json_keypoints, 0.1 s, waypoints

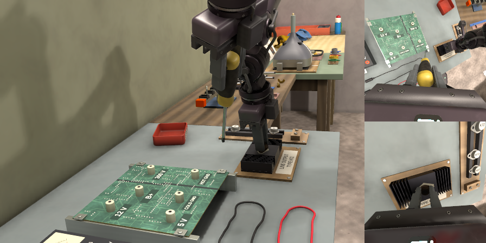R 441 -71 52, -8 -25 -97, -30 -92 26, 18. L 485 219 275, 13 -49 -86, -58 -74 33, 30. Base. Camera 421 832 397, 21 -93 -30, -98 -20 -8
{"right": {"points": [451.1, -41.2, 167.6, 446.6, -53.0, 46.7, 435.2, -88.4, 56.7]}, "left": {"points": [469.7, 277.3, 378.8, 470.8, 200.3, 283.4, 500.0, 237.8, 266.8]}, "base": [0.0, 0.0, 0.000]}

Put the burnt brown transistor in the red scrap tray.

{"right": {"points": [455.4, -28.0, 166.0, 445.3, -59.4, 50.2, 439.5, -77.2, 57.3]}, "left": {"points": [469.8, 275.9, 378.0, 479.5, 210.7, 277.2, 491.2, 226.0, 270.5]}, "base": [0.2, 0.3, 0.001]}
